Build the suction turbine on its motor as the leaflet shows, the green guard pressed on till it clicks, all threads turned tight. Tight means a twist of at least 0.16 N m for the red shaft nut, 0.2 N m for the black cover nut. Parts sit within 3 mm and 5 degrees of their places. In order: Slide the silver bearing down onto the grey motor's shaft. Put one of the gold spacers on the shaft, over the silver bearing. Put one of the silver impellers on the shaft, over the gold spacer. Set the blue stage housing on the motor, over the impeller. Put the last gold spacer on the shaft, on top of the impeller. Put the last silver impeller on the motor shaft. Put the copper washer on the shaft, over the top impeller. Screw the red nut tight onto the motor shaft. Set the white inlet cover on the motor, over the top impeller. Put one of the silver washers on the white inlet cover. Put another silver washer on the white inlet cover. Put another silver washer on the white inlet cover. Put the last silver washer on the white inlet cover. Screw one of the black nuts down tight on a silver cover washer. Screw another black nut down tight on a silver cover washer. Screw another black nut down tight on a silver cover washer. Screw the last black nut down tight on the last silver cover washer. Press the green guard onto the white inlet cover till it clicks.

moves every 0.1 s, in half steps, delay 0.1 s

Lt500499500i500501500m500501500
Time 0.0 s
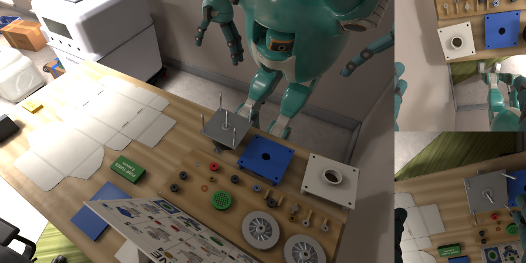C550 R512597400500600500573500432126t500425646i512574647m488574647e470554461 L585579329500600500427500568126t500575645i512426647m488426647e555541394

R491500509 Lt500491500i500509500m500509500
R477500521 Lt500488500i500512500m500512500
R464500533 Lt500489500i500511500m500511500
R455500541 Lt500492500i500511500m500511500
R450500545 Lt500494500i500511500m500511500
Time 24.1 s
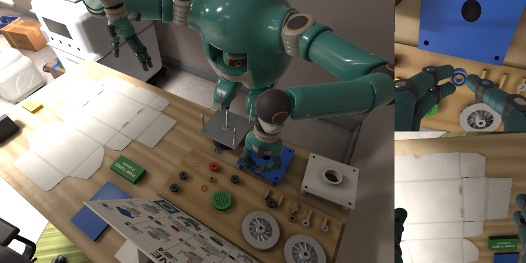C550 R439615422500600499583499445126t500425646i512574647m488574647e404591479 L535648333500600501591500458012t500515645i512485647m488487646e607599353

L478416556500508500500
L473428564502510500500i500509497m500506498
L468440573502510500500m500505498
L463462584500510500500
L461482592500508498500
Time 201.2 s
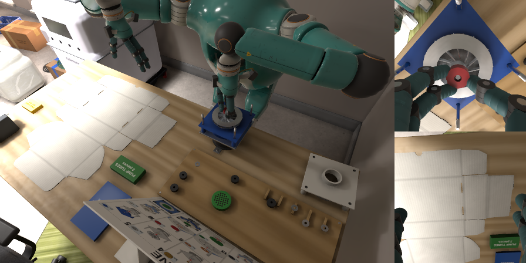C550 R437615421500600499583499444126t500425646i512574647m488574647e403591479 L517635374500600501515501401013t500515644i512481647m488489645e586588349

hold
L508498503500524498500
L508498503500550498500
L508498503500542498500
L510498503500518498500t500475487i500529487m500507496
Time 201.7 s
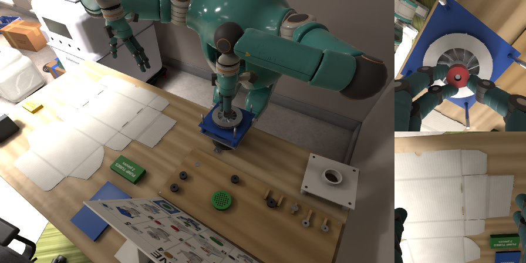C550 R437615421500600499583499444126t500425646i512574647m488574647e403591479 L516635374500600501494501400012t500515644i512480647m488491644e585589348

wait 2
Lt500484493i500519493m500503498
Lt500497499i500503499m500501500
Lt500501500i500499500m500499500
Lt500502500i500498500m500498500
Lt500503500i500497500m500496500
L512498500t500506500i500495500m500489500
Lt500510501i500494500m500481502
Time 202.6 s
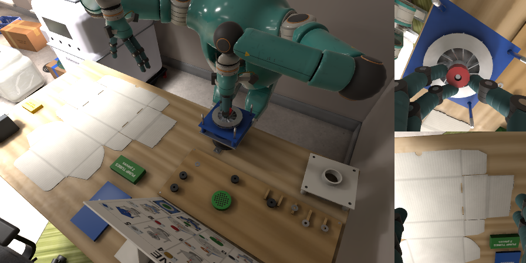C550 R437615421500600499583499444126t500425646i512574647m488574647e403591479 L516635374501600501490501401017t500518644i512476647m488491644e585589348

Lt500508501i500498500m500478502
Lm500484501
Lm500496500
Lm500502500
hold
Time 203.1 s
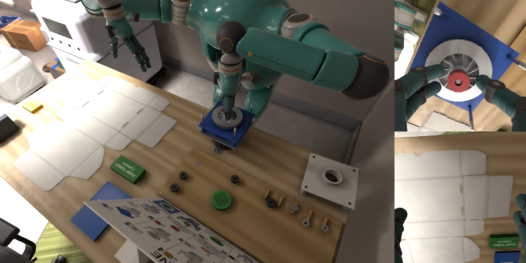C550 R438615421500600499583499444126t500425646i512574647m488574647e403591478 L518635374501600501490501401039t500527645i512473647m488469646e586589348

hold
L500484500t500504500i500497499m500499500e501484504
L504468497t500512500i500489499m500490500
L524462484500502502500t500513500i500488500m500488501
L550466467500506500500t500509500
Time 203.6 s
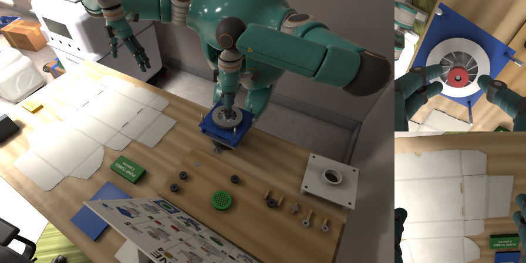C550 R438615421500600499583499444126t500425646i512574647m488574647e403591478 L518631374501600501490501401045t500532645i512469646m488470646e586587349

L572480453500506500500m500495500
L582496448500506500500i500498500
L583506446500506500500
L583514446500508498500
L581524446500508498500
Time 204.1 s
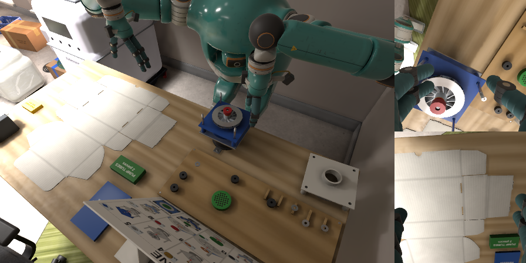C550 R438615421500600499583499444126t500425646i512574647m488574647e403591479 L537627362500600502484502401063t500541645i512461647m488460647e609587355

L580532448500508500500
L578536449500508500500
L576538451498508500500
L576538451498508500500
L578538449500508498500
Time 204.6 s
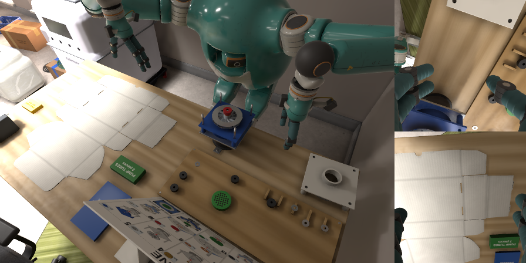C550 R438615421500600499583499444126t500425646i512574647m488574647e403591479 L559636347500600502477502403063t500541645i512460647m488460647e630585368

L578540449500508498500
L578540449498508500500
L574536451498506500500
L569534456500506500500e515500518
L554526466
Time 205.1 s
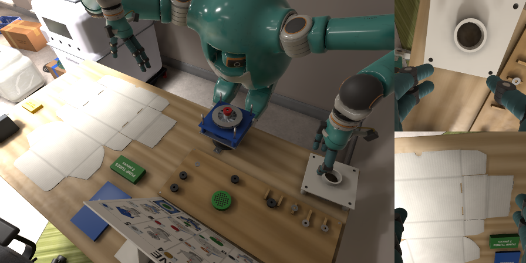C550 R438615421500600499583499444126t500425646i512574647m488574647e403591478 L580647333500600501470501405063t500541645i512460647m488460647e638582379

L535516477
L517508490
L504502497
hold
hold
L498514500
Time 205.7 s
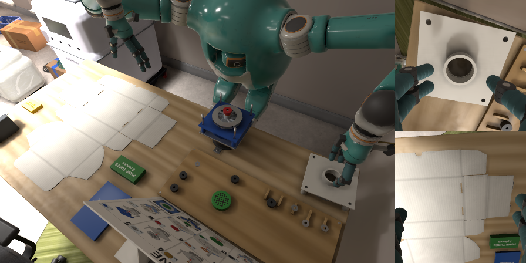C550 R438615421500600499583499444126t500425646i512574647m488574647e403591478 L589651328500600501468501405063t500541645i512460647m488460647e640582381

L498526500
L500530500
L500526500
L500520500
L500514500t500496500i500504500m500504500
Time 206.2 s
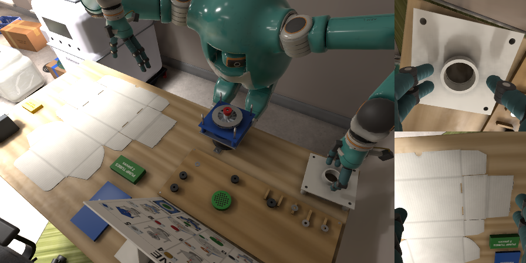C550 R438615421500600499583499444126t500425646i512574647m488574647e403591478 L588657328500600501469501405063t500541645i512460647m488460647e639582380

L500510500t500495500i500505500m500505500
L500506500t500495500i500505500m500505500
Lt500495500i500505500m500505500
Lt500495500i500505500m500505500
Lt500495500i500505500m500505500
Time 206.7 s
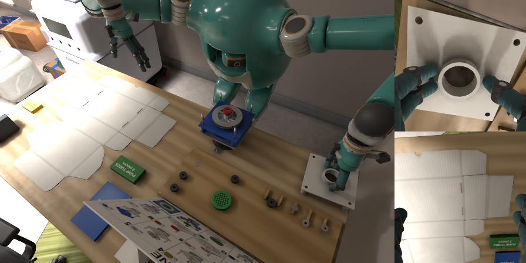C550 R438615421500600499583499444126t500425646i512574647m488574647e403591478 L588659328500600501469501405053t500535645i512465647m488465647e639583379

Lt500495500i500505500m500505500
Lt500495500i500505500m500505500
Lt500501500i500501500m500505500
Lt500496499i500503499m500503499
Lt500487497i500509498m500508498
Lt500479493i500515496m500513496
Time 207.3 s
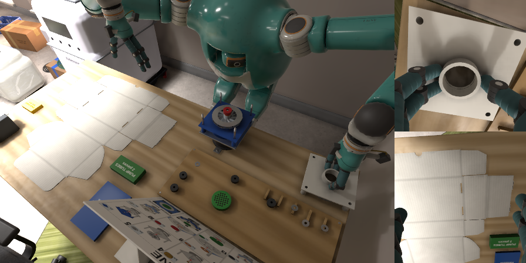C550 R438615421500600499583499444126t500425646i512574647m488574647e403591478 L588659328500600501469501405042t500530645i512471647m488472646e639583379

Lt500477492i500517495m500516495
L500498500i500518495m500517495
L500486500
L496470503
L483448510
L467430521500502500500
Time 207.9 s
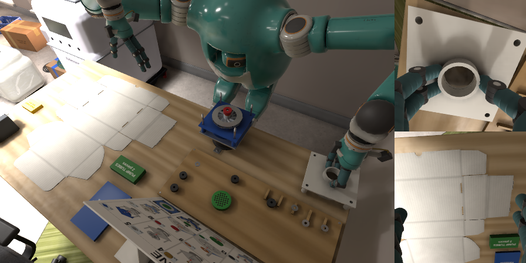C550 R438615421500600499583499444126t500425646i512574647m488574647e403591478 L588656328500600501469501405040t500528645i512471646m488472646e639582380

L448424534500504500500
L435428541
L430430546500502500500
L428432547500504500500
L428432547500504500500
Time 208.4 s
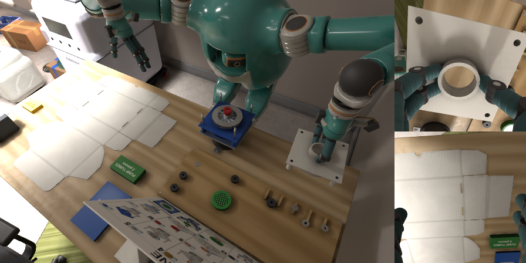C550 R438615421500600499583499444126t500425646i512574647m488574647e403591478 L574636337500600501466501406040t500528645i512471646m488472646e637583377

L428432549502504500500
L424440551502504500500
L418450552500504500500e432502445
L413468555500506500500e424496448
L409484559e414494451
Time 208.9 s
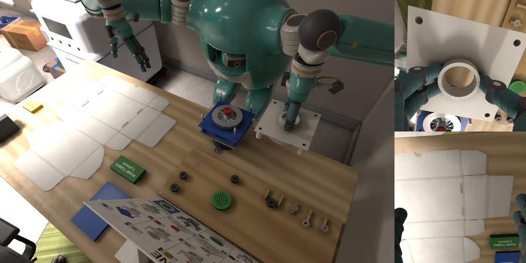C550 R438615421500600499583499444126t500425646i512574647m488574647e403591478 L553620351501600501462501407040t500528645i512471646m488472646e622585363

L409496559502504500500
L409500559
L409500559500502502500
L415500556500504502500e413480484
L435502543e435476495
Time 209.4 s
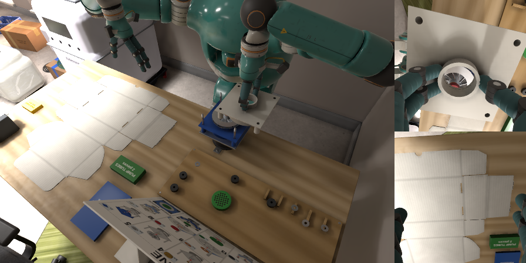C550 R438615421500600499583499444126t500425646i512574647m488574647e403591478 L528618368501600501459501409040t500528645i512471646m488472646e595584351

L458502528e455486498
L480502513
L494500503
hold
hold
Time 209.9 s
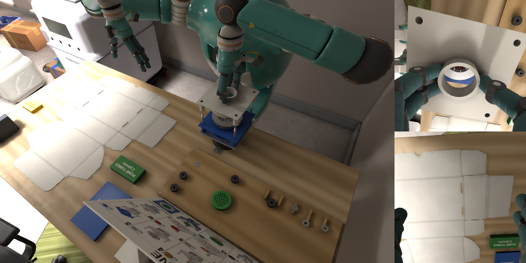C550 R438615421500600499583499444126t500425646i512574647m488574647e403591478 L517618375501600501458501409040t500528645i512471646m488472646e584580351

L500504498502500500500
L500508498
L500514500502498500500
L500518500
L500514500
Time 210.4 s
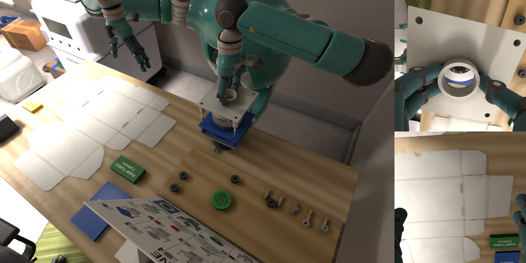C550 R438615421500600499583499444126t500425646i512574647m488574647e403591478 L517621375501600503459503409040t500528645i512471646m488472646e585581350

L500508500
L500506500
L500506500
L500504500
hold
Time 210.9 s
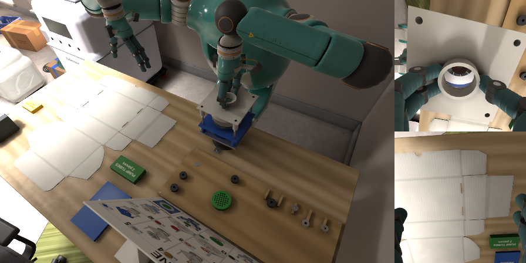C550 R438615421500600499583499444126t500425646i512574647m488574647e403591478 L517623375501600503459503409040t500528645i512471646m488472646e585583350

hold
L500518500
L500538500
L502546500
L500542500
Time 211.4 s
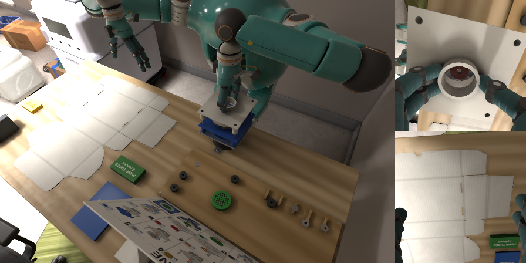C550 R438615421500600499583499444126t500425646i512574647m488574647e403591478 L517629375501600503459503409040t500528645i512471646m488472646e585585349

L500528500
L500514500t500484496i500514497m500513497
Lt500494499i500505499m500505499
Lt500501500i500499500m500499500
Lt500502500i500498500m500498500
Lt500503500i500497500m500497500
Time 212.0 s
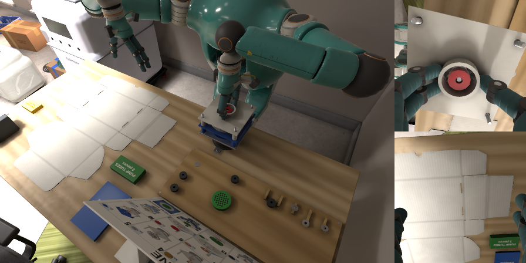C550 R438615421500600499583499444126t500425646i512574647m488574647e403591478 L518634375501600503459503409044t500531645i512469647m488470646e586588349

L500500500t500503500i500496500m500496500
Lt500510500i500491500m500491500
hold
Lt500506500
hold
hold
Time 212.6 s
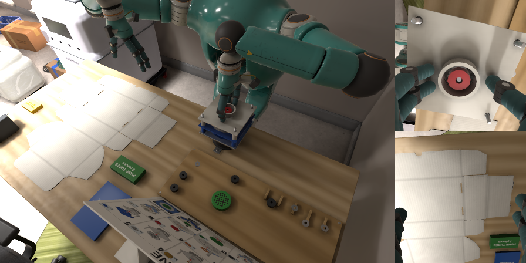C550 R438615421500600499583499444126t500425646i512574647m488574647e403591478 L518634375501600503459503409062t500540645i512461647m488461646e586588349

hold
L500482500
L500462500e501480504
L500454500e499474506
L500460500
L500476500
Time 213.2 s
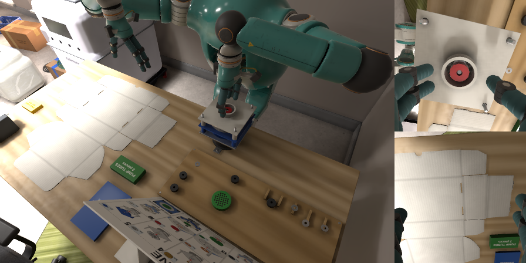C550 R438615421500600499583499444126t500425646i512574647m488574647e403591478 L517628375501600503459503409063t500541645i512460647m488461646e586585350

hold
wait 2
Lt500502501i500498501m500498501
Lt500511503i500490502m500489502
Lt500519503i500478502m500478502
Lt500527500i500472500m500471500
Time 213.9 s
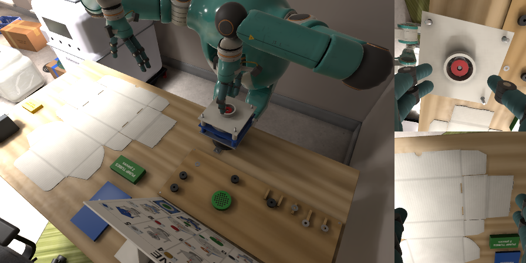C550 R438615421500600499583499444126t500425646i512574647m488574647e403591478 L517625375501600503459503409070t500544647i512457648m488457648e585583350

Lt500523498i500477498m500477498
Lt500515497
Lm500495498
Li500498499m500498499
hold
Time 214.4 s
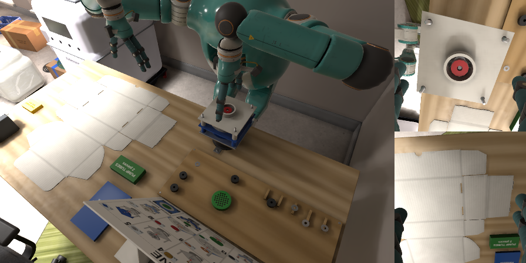C550 R438615421500600499583499444126t500425646i512574647m488574647e403591478 L517625375501600503459503409126t500574646i512427647m488427647e585583350

L498500498t500492500i500508500m500508500
L495500495t500488500i500512500m500512500
L490502489t500489500i500511500m500511500
L486502486t500492499i500510499m500511499
L481502480t500493500i500510500m500511500
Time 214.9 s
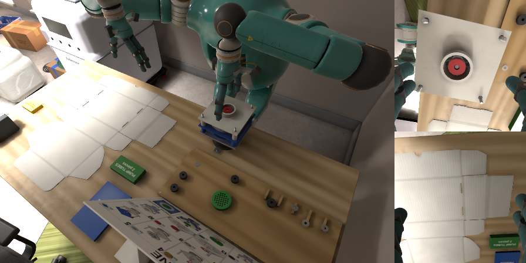C550 R438615421500600499583499444126t500425646i512574647m488574647e403591478 L516625373501600503459503409109t500564646i512438647m488438647e585584350

L476502475t500494500i500511500m500512500
L471502470t500494500i500512500m500512499
L469504468t500493500i500511497m500512495
L467504466t500492499i500511491m500512489
L467504464t500492500i500513485m500513486
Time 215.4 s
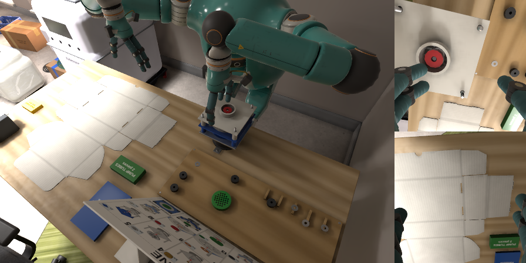C550 R438615421500600499583499444126t500425646i512574647m488574647e403591478 L509626366501600503459503409081t500554646i512455646m488456645e579585349

L467504464t500491496i500511487m500511489e474502500
L467506466t500491492i500511492m500510494e472496502
L465508467t500491489i500510497m500509498
L467514466498498502500t500488488i500506500m500505500
L471520468t500489491i500505500m500504500
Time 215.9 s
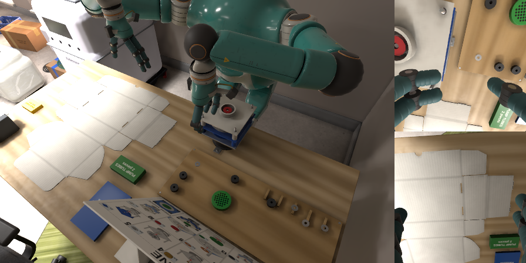C550 R438615421500600499583499444126t500425646i512574647m488574647e403591478 L500627357501600503459503409048t500539638i512473631m488474631e571586349

L474528471t500491495
L477536477t500494499
L484542484t500495500
L488544488498500500500t500495500
L493546491t500493498i500504499m500504499
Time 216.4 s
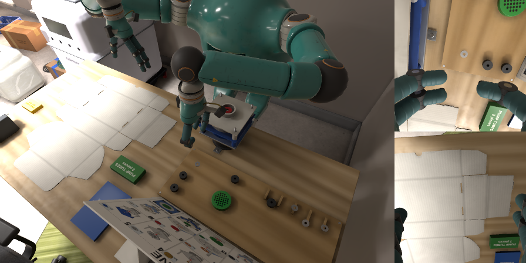C550 R438615421500600499583499444126t500425646i512574647m488574647e403591478 L493636350501600502459503409030t500526629i512478631m488478631e566591349

L495548497t500499499i500502499m500502499
L498550498t500501500i500499500m500499500
L500548500t500502501e504516497
L500548500m500499501
L500546500
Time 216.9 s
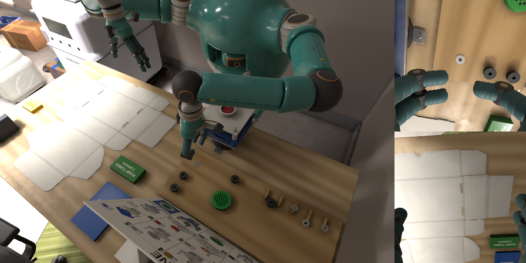C550 R438615421500600499583499444126t500425646i512574647m488574647e403591479 L492649348501600502460502409027t500523629i512479630m488479630e566597348

L500544500
L500536500
L500530500
L500522500
L500516500
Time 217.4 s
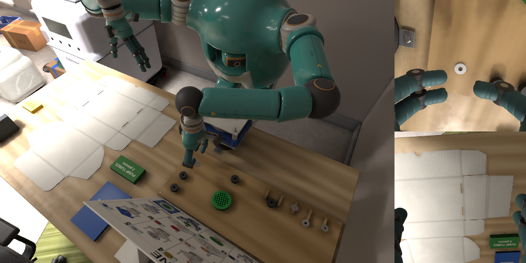C550 R438615421500600499583499444126t500425646i512574647m488574647e403591479 L492660348501600502460502409027t500523629i512478630m488479631e566602347

L500510500
hold
hold
hold
L500512500
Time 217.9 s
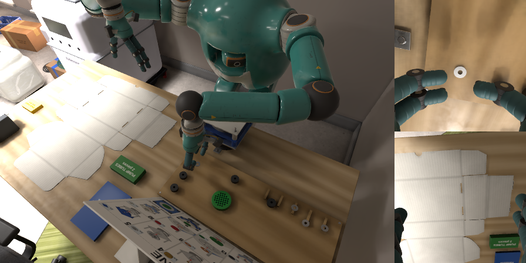C550 R438615421500600499583499444126t500425646i512574647m488574647e403591479 L492663348501600502460502409027t500523629i512478630m488479631e566604347

L500526500
L500530500
L500526500
L500520500
L500514500t500495500i500504500m500505500
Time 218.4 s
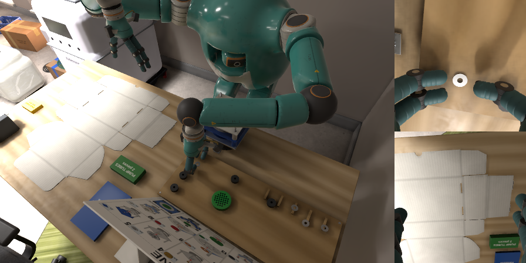C550 R438615421500600499583499444126t500425646i512574647m488574647e403591479 L492669348501600502460502409027t500523629i512478630m488479631e566607347

L500510500t500494500i500505500
L500506500m500505499
Lt500497500i500505500m500505499
Lt500498500i500505500m500505500
Lt500498500i500505500m500505500
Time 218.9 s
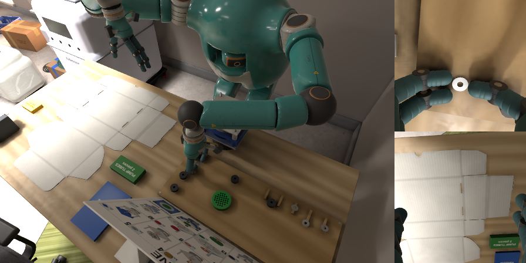C550 R438615421500600499583499444126t500425646i512574647m488574647e403591479 L492671348501600502460502409015t500517629i512484630m488485630e566608347

Lt500497500i500505500m500504500
Lt500497500i500505500m500505500
Lt500496500i500505500m500505500
Lt500501500i500499500m500499500
Lt500498498i500501499m500501499
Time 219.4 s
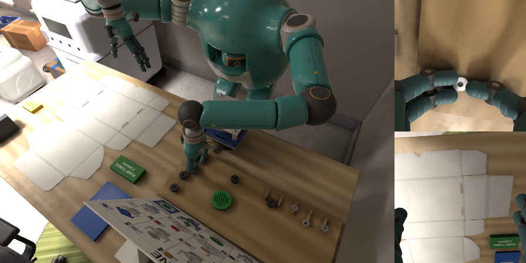C550 R438615421500600499583499444126t500425646i512574647m488574647e403591479 L492671349501600502460502409007t500514630i512490631m488490631e566608347

L500500500m500502498
L500492500t500497499i500503499m500503499
L500482500t500497499
L500466500e500476500
L500450502500502500500
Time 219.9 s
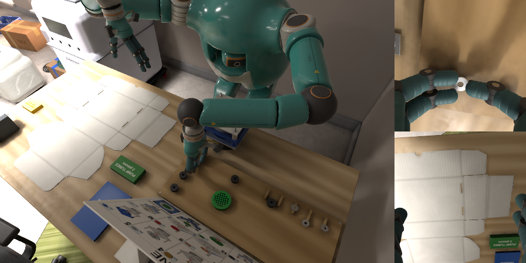C550 R438615421500600499583499444126t500425646i512574647m488574647e403591479 L492668348501600502460502409007t500514630i512490631m488490631e566607347

L501428504500506500500
L501412506500510500500
L503404510500510500500
L504402518500510498500
L509412535500510498500e501452508
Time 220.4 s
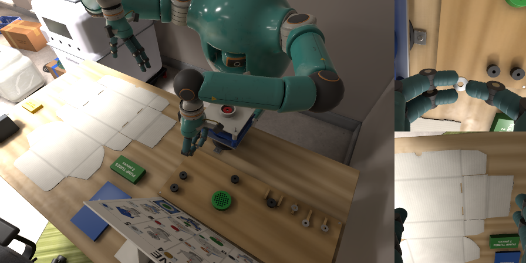C550 R438615421500600499583499444126t500425646i512574647m488574647e403591479 L493646350500600501453501412007t500514630i512490631m488490631e566597348

L514426555500510500500
L520452572500510500500
L521474578502508500500
L517492562502506500500
L512502543
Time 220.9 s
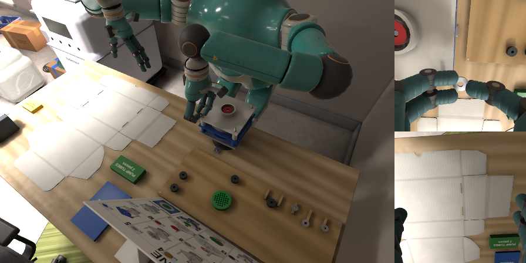C550 R438615421500600499583499444126t500425646i512574647m488574647e403591478 L497631367500600501446501416007t500514630i512490631m488490631e567588349

L505504522
hold
hold
L500500500
hold
L500504500
